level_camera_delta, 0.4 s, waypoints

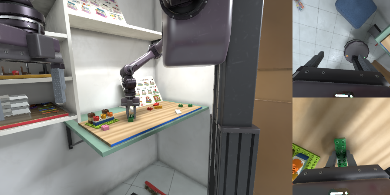R -103 271 862, 0 100 0, 100 0 -1, 30. L -204 48 252, 0 100 0, 19 0 98, 110. Base. Camera 308, -1 17 98, 100 4 0

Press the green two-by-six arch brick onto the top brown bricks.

R478459499500500500470 L499500500 B500500500
